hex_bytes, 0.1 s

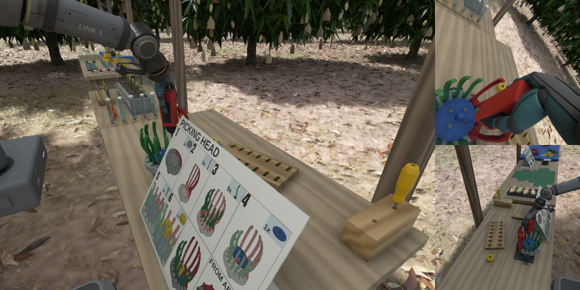R -150 224 682, 3 100 -1, 24 0 97, 35, tips 10 14 104, 19 62 105, 5 63 105. Base. Camera 479, 0 46 89, 100 0 0

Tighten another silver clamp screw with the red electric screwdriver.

806803806800800800BEE8168027FD800800800800800800800800800
